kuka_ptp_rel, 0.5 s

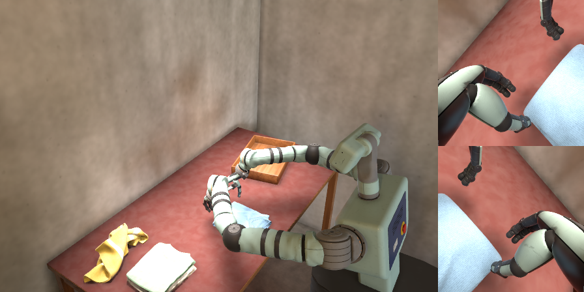R joints 86 39 -62 71 91 -80 65, 655 -74 77, -19 10 -98, 96 20 -17, 45, tips 13 11 105, 17 68 106, 3 68 105. L joints 86 38 -62 70 91 -80 64, 655 66 77, -20 -10 -98, -96 21 17, 45, tips 12 -10 104, 18 -68 105, 4 -68 105. Torso joints 177. Base. Camera -127 1127 1151, 50 -71 -50, -82 -57 -2

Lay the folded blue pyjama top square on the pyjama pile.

R: PTP_REL {A1 -1.29, A2 -1.00, A3 -0.82, A4 -0.37, A5 -2.20, A6 1.30, A7 0.04}
R: GRIP(44.8)
L: PTP_REL {A1 -1.53, A2 -0.80, A3 -0.54, A4 0.06, A5 -2.12, A6 1.75, A7 0.12}
L: GRIP(45.2)
